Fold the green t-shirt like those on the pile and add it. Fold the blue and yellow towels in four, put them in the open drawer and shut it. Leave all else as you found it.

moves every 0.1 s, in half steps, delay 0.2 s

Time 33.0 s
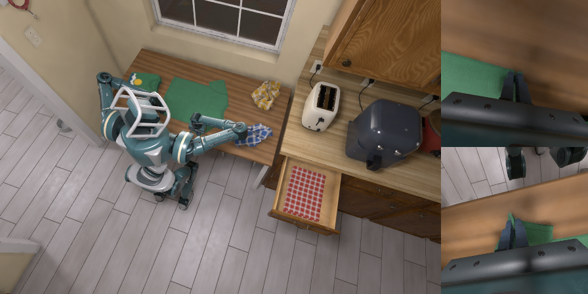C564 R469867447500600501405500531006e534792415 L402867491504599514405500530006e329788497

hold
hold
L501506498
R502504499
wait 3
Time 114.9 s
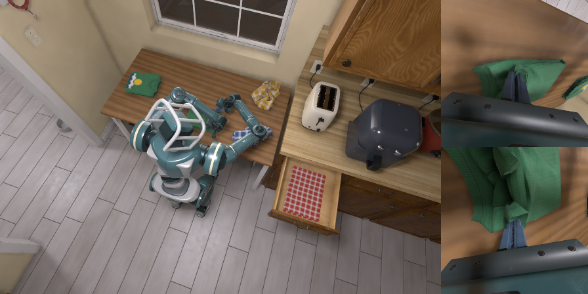C564 R497860490442581505422443525002e562809420 L487860458462587531416453527004e443781466

R511500497499500502507 L512502495
R509500496499500502512 L511500497498498499506
R507498498 L507496498
R505496497 L505496497500500500500
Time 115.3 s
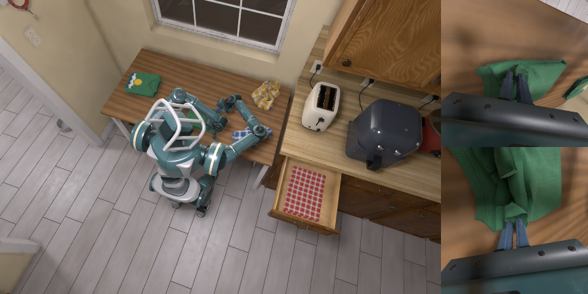C564 R499860490441581504422442526008e563810419 L489860457461587531416453527016e445782465

R507494498 L507496498
R509496496 L511496499
R511490497498500493500 L511488497499500496500
R512480495495500486500 L511478497497500489500
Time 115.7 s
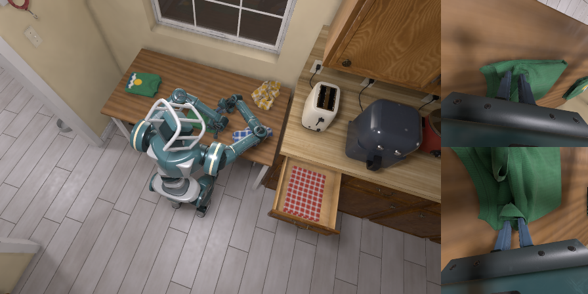C564 R500859489441581504422442526015e564809418 L490859456461587531416453527015e446782464

R510472494494500482500e496464514 L511472499495500486500
R510472494493500480500e494460515 L511472499496500484500
R510470494493500480500 L511472499496500484500
R508472494494500482500 L511472499496500484500
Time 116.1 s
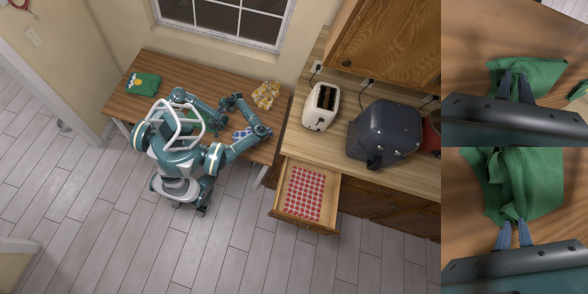C564 R503855488450586502417451527015e564803420 L492855456468590528413460528015e443778466

R492476500493500480500 L495478505494500484500
R466484510492500477500 L470484513494500482500
R450488516490500477500 L452488518493500481500
R448490515490498477500 L450488518493500480500
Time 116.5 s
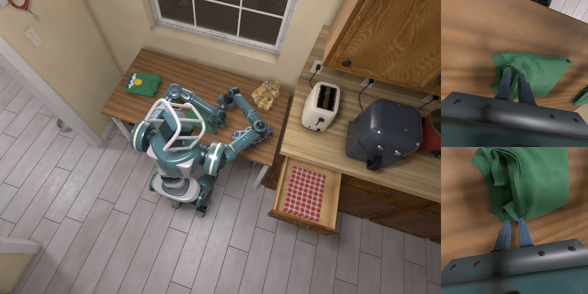C564 R503849487464593497411466530015e559796426 L492850456479595525409472530015e434775471

R451488514490498477500 L452490518495500480500
R449488513490500477500 L452490518494500482500
R449488513490500477500 L452488518493500481500
R451488514492500477500 L452488518493500480500
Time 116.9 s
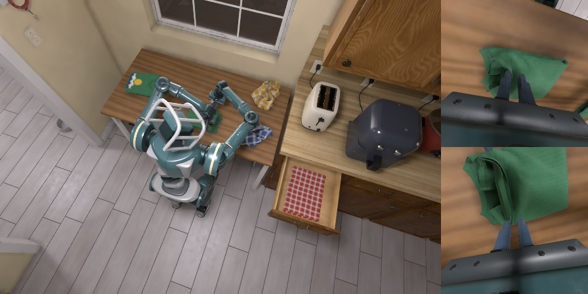C564 R492847491481598489406485531015e545791437 L482847460494598521406488531015e416773479

R464492509494500484500 L466492512495500486500
R484496504 L486496505
hold
L500500500
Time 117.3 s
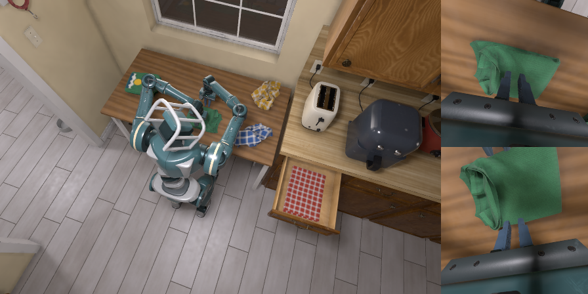C564 R483845493495598483405500531015e533788443 L473845463506598516405500531015e402773482

R500500500500500500504 L498500501500498500504
R500502500501510498500 L481494503501490498500e480490497
R500502500501524496508e502492499 L459486506499480496509e453484496
R499502498502532494500 L445478506499474496500
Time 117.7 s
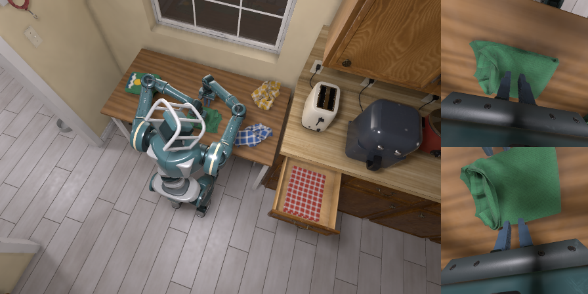C564 R483845493494598484405500532019e533789443 L473845463505598516405500530019e400772481

R497502497503534495505 L440476507499472496504
R499504498503534495500 L441478505497472495500
R501502498502534494504 L442478507497472495505
R499502498502534494500 L442478507499472498500
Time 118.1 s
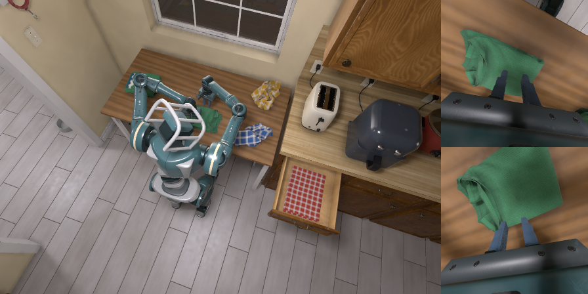C564 R483846493495599487415503553029e534787443 L461840465506598517401504511028e386770480

R499504498504534493503 L440478507499472498500
R498506493503534495500 L448482509499474496500
R496506491503536497500 L455488513499476496504
R499506489502536499500 L461490512499480498500e455498482
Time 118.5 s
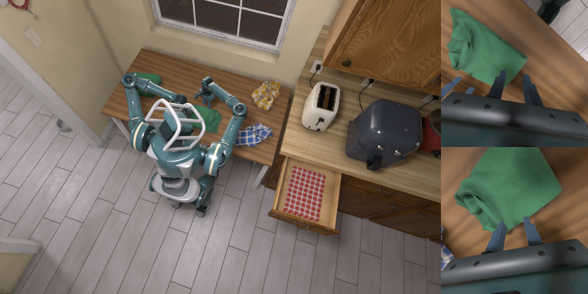C564 R483846492497599490432505573036e535786442 L448835467506598517401507490033e371769477

R499506487502534499505 L463492513499480498500
R497508487501534496500 L463492515499480498500
R497508489501534496503 L462492517499480498504
R497506489502534499500 L463492515499480498500
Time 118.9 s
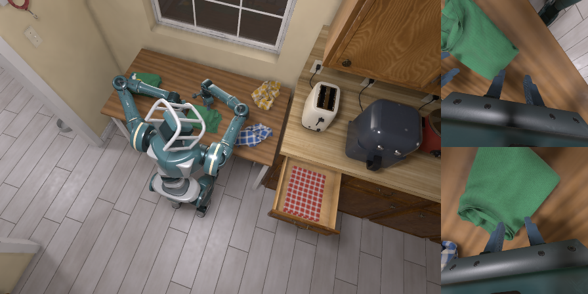C564 R482848489497600493456505590041e537785441 L439833470506598517404510472037e361770473

R499506487502536499503 L463492513499480498500
R497508487503536497500 L463492515499480498500
R497508489503534497500e503490497 L461492514499480498504
R497508489502534499500e503488497 L461490514499480496500
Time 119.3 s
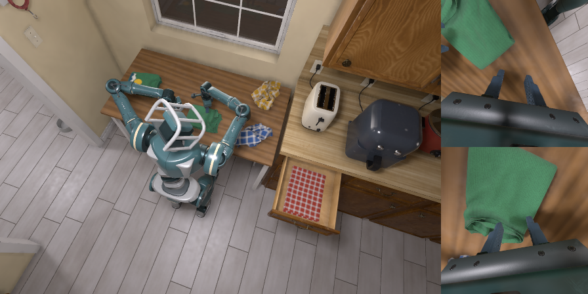C564 R482849487497600495478504598047e539784440 L432831473505598516409512460041e352772468

R497506487501534498505 L463490515499480496500
R497506487501534498500 L463492515499480498500
R499506487502534499503 L463492515499480498504
R499508487503534497500 L463492515501480498500
